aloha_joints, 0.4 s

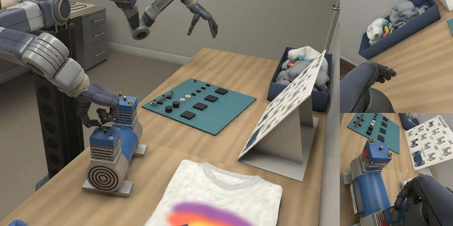R joints 84 86 -82 68 119 -87 -75, 429 -469 978, 0 0 -100, 50 86 0, 0, tips 18 35 106, 19 56 109, 7 44 71, -10 40 63, -22 39 56. L joints 93 47 -51 116 50 -98 5, 374 447 975, 0 0 -100, -97 -26 0, 96, tips 15 12 123, 21 -106 124, 4 -106 125, -13 -107 122, -28 -104 102. Torso joints 556. Base. Camera 857 -1070 1425, -33 81 -49, 91 40 5
[1.619, 0.815, -0.897, 2.021, 0.865, -1.711, 0.084, 1.00, 0.015, 0.012, 0.123, 0.021, -0.106, 0.124, 0.004, -0.106, 0.125, -0.013, -0.107, 0.122, -0.028, -0.104, 0.102, 1.464, 1.505, -1.433, 1.189, 2.082, -1.511, -1.315, 0.00, 0.018, 0.035, 0.106, 0.019, 0.056, 0.109, 0.007, 0.044, 0.071, -0.010, 0.040, 0.063, -0.022, 0.039, 0.056, 0.556, 0.000, 0.000, 0.000]

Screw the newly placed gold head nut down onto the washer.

[1.619, 0.815, -0.896, 2.022, 0.865, -1.711, 0.084, 1.00, 0.015, 0.012, 0.123, 0.021, -0.106, 0.124, 0.004, -0.106, 0.125, -0.013, -0.107, 0.122, -0.028, -0.104, 0.102, 1.466, 1.503, -1.434, 1.191, 2.081, -1.510, -1.315, 0.05, 0.020, 0.032, 0.106, 0.018, 0.061, 0.108, 0.007, 0.044, 0.070, -0.010, 0.040, 0.062, -0.022, 0.039, 0.056, 0.556, 0.000, 0.000, 0.000]
